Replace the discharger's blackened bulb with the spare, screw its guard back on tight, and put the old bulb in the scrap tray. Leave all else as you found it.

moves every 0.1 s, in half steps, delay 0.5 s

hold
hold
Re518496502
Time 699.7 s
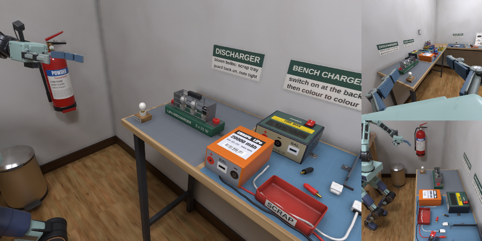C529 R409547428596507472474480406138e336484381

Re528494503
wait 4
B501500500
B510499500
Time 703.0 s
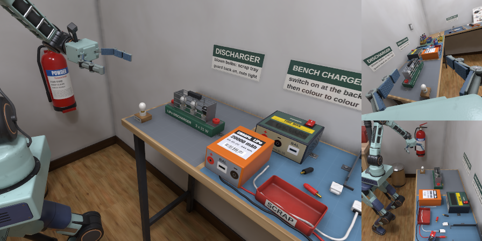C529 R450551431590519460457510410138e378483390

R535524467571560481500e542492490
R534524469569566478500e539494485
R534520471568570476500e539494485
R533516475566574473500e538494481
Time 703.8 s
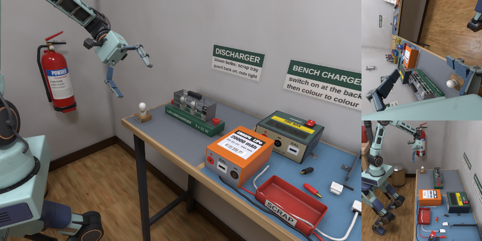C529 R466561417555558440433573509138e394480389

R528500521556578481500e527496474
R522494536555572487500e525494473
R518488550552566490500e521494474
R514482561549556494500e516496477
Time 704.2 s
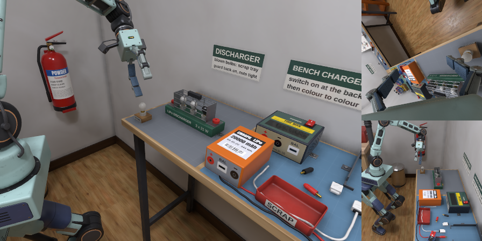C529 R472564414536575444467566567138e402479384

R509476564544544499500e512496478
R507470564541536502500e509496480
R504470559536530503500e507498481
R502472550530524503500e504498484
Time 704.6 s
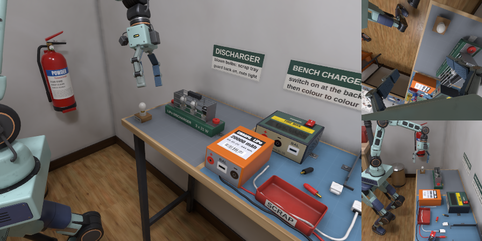C529 R479563419518593468532525591138e409478379

R501474539524518502500e503498488
R501480529518512502500e502498490
R502488517510508502500
R500496508504502501500
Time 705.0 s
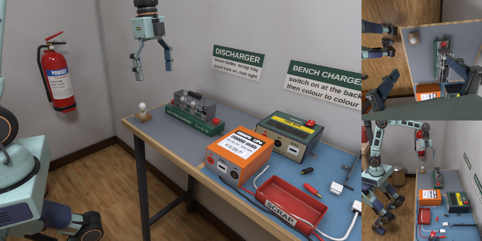C529 R481558433512599494561497579138e412477375

R500500502
hold
hold
R507514506500500500465
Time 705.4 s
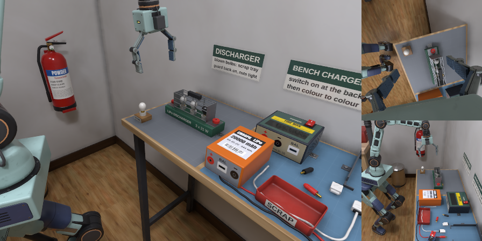C529 R481552441510599509571487569138e413477372

R515530514500502500460
R525550525500502500460
R530560530500506502460
R532568531497520505460
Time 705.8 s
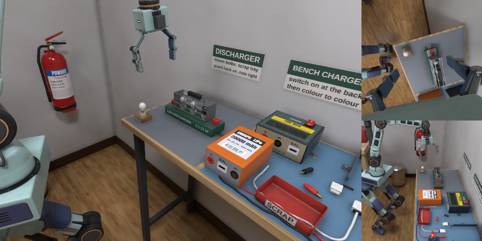C529 R481552441510599510571486569138e413477372

R532568529494532509460
R528564528493538511460
R527562525493538511463
R519550521494528507500
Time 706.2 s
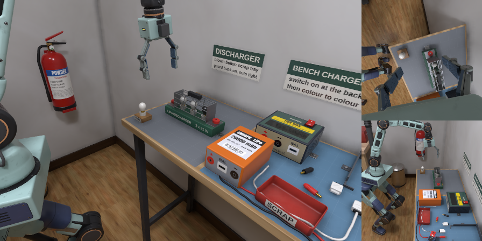C529 R485560445509599510572487568113e416479375

R515536514495520505500
R508516508500510502500
R501506502
hold
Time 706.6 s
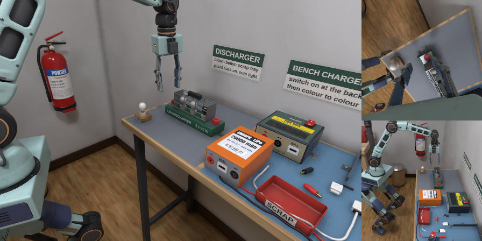C529 R492575451503600503587496549055e426487388

R500500500500500500500
hold
hold
hold
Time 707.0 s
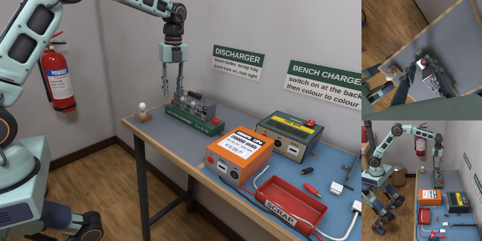C529 R495581454500600500593500537040e432494395

R501502502
R505506503
R507508504
R507508504
R507508504500500500497
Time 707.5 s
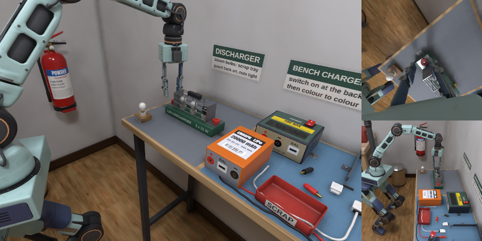C529 R495581454500600500593500537040e432494395

R505510503
R501510502
R500512500
R500512500
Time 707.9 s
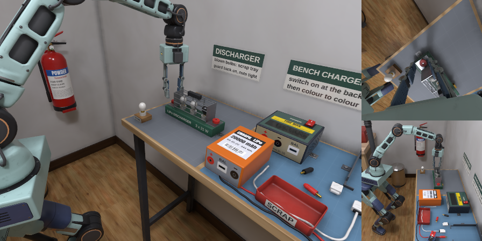C529 R496583455500600500593500537040e433495395

R500512500
R498510500
R498510500
R500512500
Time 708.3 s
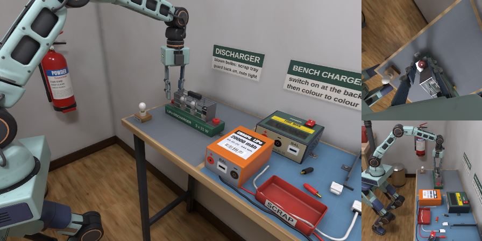C529 R496585455500600500593500537037e434496396

R500512500
R500512500
R500510500
R500500500500500500497
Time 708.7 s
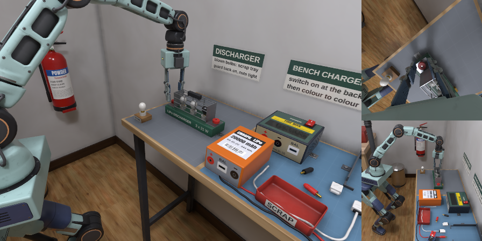C529 R496587455500600500593500537037e434496397

hold
hold
hold
hold
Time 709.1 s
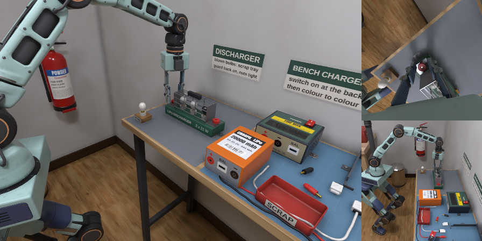C529 R496589455500600500593500537037e434497397

hold
R500496500500500500496
R500494500498500500481
hold
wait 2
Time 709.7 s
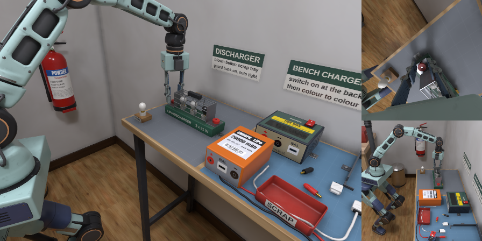C529 R496589455500600500593500537034e434496397

hold
R502498500502500500492
R502498500502498500500
R502498500500482500500
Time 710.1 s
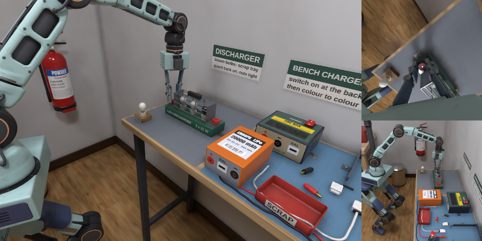C529 R496589455500600499593500537022e434496397

R500498500500462500500
R500498500500442500500
R498498500500428500500
R500498498502424500500
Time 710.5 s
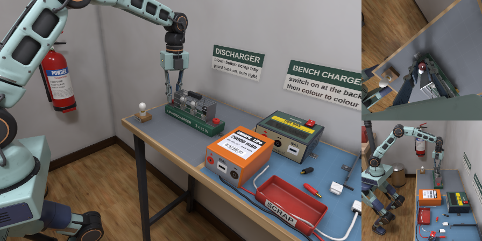C529 R496589455500600500593500538022e434496397

R500498498502428500500
R502498499500454500500
R504498501500482500500
hold
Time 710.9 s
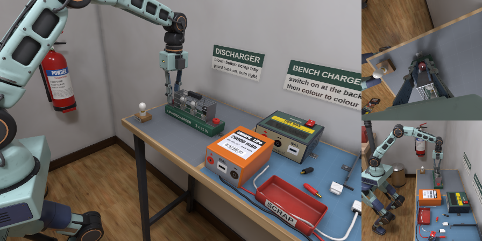C529 R495589455500600499576500565022e435496396

R503498503
R503498503500500500510
R502498500500500498505
R502498500500506498500
